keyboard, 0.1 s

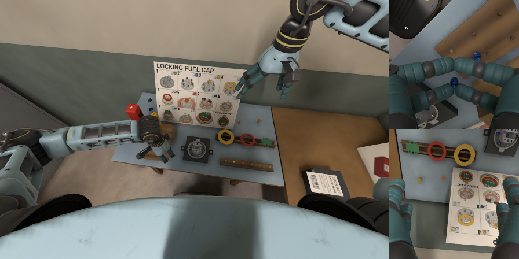R 204 297 309, 0 100 0, -100 0 0, 112, tips 19 -66 131, 19 66 131, -19 66 131, -19 -66 131. L -142 586 213, 0 100 0, -66 0 75, 0, tips 19 6 109, 19 -7 108, -19 -8 109, -19 9 109. Base. Head 0 60. Camera 635, 0 87 50, 100 0 0

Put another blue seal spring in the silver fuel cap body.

R> d1 L> d11 r1 w7 e6
